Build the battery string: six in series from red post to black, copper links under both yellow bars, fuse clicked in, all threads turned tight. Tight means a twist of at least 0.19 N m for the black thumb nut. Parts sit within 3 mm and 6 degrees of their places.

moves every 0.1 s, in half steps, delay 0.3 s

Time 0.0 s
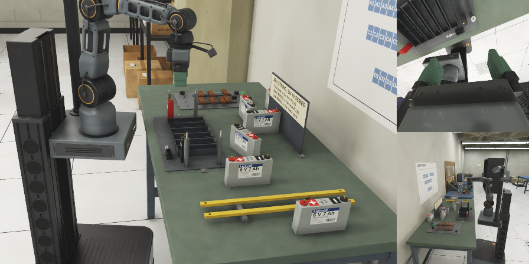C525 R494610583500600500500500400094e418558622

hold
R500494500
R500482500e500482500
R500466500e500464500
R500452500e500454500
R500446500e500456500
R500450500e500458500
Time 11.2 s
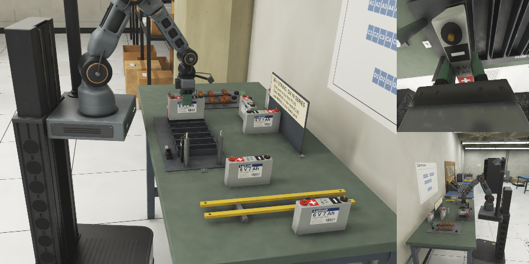C525 R496661661500600501521501402034e445546640

R500508500
R500498500
hold
R500494500
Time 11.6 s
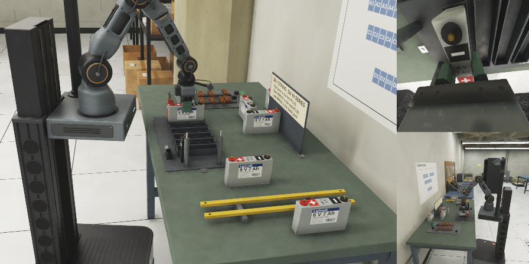C525 R496668661500600500521500402034e450549642

hold
hold
R498502499500500500510
R498502499500500500507
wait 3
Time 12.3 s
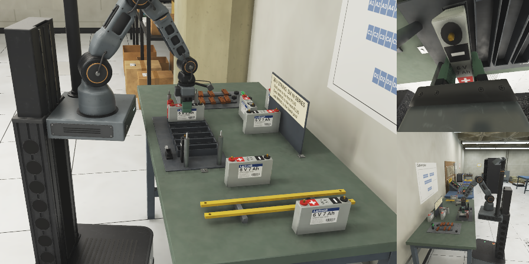C525 R496668661500600500521500402034e450549642

hold
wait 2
R500498500
R500494500
R500480500500500500513
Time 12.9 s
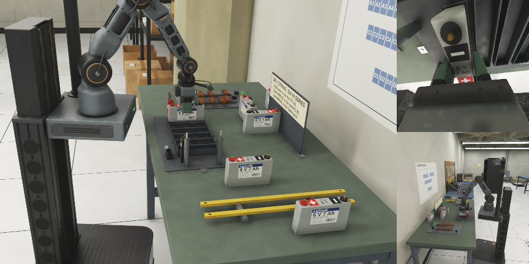C525 R496668661500600500521500402041e450549642

R502462501
R507442504500496500500
R516426511500492500500
R531422523500486500500
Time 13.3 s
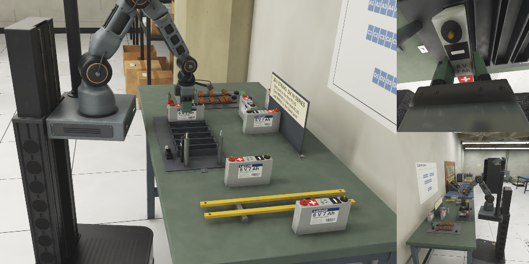C525 R496665661500600500521500402041e447547641

R548428536500478500500
R565444549500472500500
R577462559500466500500
R584480563500462500500
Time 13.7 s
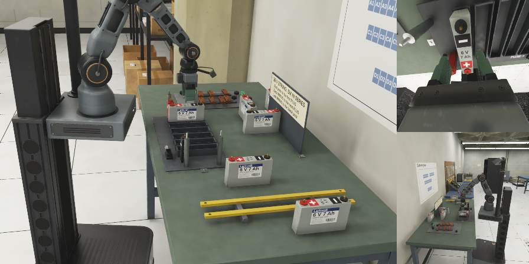C525 R500650665500600500528500404054e442545639

R586496565500460500500
R587510566500460500500
R588520564500462500500
R586530564500462500500
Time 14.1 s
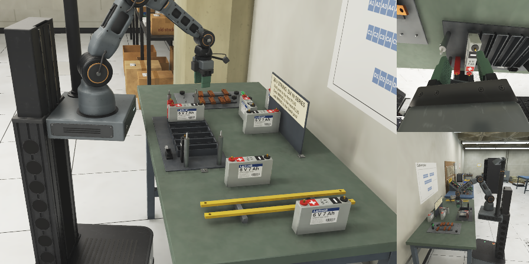C525 R517643678500600500552500414054e452552646

R579536559501464498500
R565536549501470498500
R552532537501478498500
R533524524501486498500
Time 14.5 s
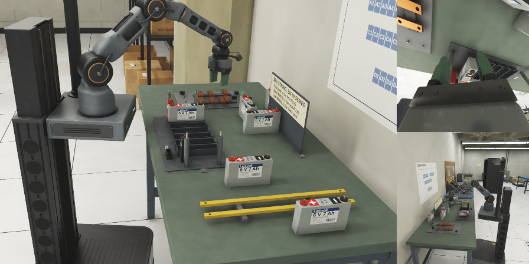C525 R534647692499600500574500432054e467568655

R517516513501492498500
hold
R502502501
hold
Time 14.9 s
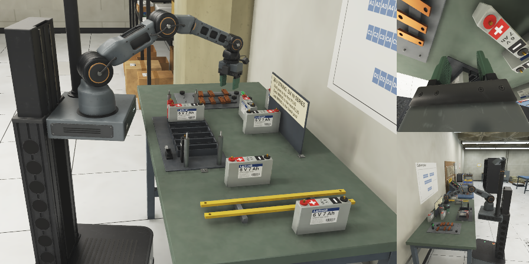C525 R543653699500600500583500444054e473580659

hold
B500500498
B500500493
B500500486
B501500477
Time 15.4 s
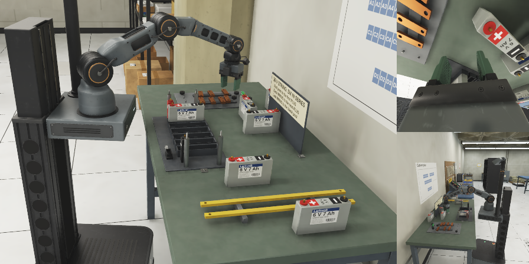C525 R544654699500600500583500445054e473580659

R501500498 B501500469
B501500462
R501500498 B501500455
R501500498 B502500449
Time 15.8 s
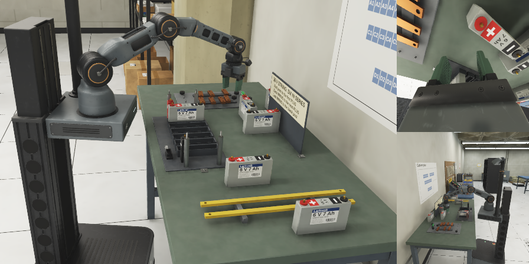C525 R548654690500600500580499440054e475580655

B502500443
R501500498 B502500438
B502500433
B502500428
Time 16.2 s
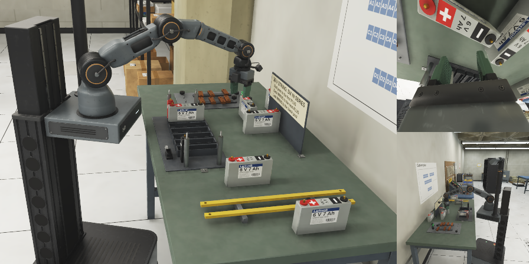C525 R557654667500600500570500429054e479580643

R501500498 B502500424
B502500419
B502500417
B502500416
